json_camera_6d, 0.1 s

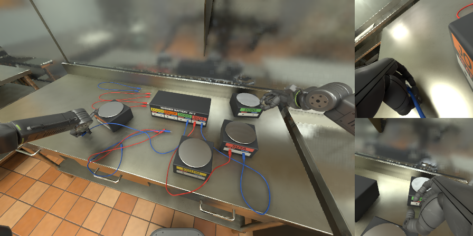R 355 -54 548, -50 45 74, 34 -69 64, 10, tips 15 24 90, 15 56 91, 6 37 63, -8 34 55, -18 33 50. L -492 85 696, 3 60 80, 98 15 -15, 0, tips 15 -33 88, 16 -47 89, 6 -37 54, -8 -34 49, -18 -33 45. Base. Head 0 45. Camera 561, 0 -71 -71
{"right": {"position": [0.355, -0.054, 0.548], "rotation": [-0.796, -0.574, -0.193, 0.338, -0.686, 0.645], "gripper": 0.010, "thumb": [0.015, 0.024, 0.090], "index": [0.015, 0.056, 0.091], "middle": [0.006, 0.037, 0.063], "ring": [-0.008, 0.034, 0.055], "little": [-0.018, 0.033, 0.050]}, "left": {"position": [-0.492, 0.085, 0.696], "rotation": [0.205, -0.787, 0.582, 0.978, 0.145, -0.147], "gripper": 0.000, "thumb": [0.015, -0.033, 0.088], "index": [0.016, -0.047, 0.089], "middle": [0.006, -0.037, 0.054], "ring": [-0.008, -0.034, 0.049], "little": [-0.018, -0.033, 0.045]}, "base": [0.000, 0.000, 0.000], "head": [-0.001, 0.784]}

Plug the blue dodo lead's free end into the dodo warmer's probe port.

{"right": {"position": [0.355, -0.054, 0.548], "rotation": [-0.795, -0.575, -0.193, 0.338, -0.685, 0.645], "gripper": 0.010, "thumb": [0.015, 0.024, 0.090], "index": [0.015, 0.056, 0.091], "middle": [0.006, 0.037, 0.063], "ring": [-0.008, 0.034, 0.055], "little": [-0.018, 0.033, 0.051]}, "left": {"position": [-0.513, 0.101, 0.689], "rotation": [0.204, -0.786, 0.584, 0.978, 0.144, -0.149], "gripper": 0.000, "thumb": [0.015, -0.033, 0.089], "index": [0.016, -0.046, 0.089], "middle": [0.006, -0.038, 0.054], "ring": [-0.008, -0.035, 0.048], "little": [-0.018, -0.034, 0.044]}, "base": [0.000, 0.000, 0.000], "head": [-0.003, 0.785]}
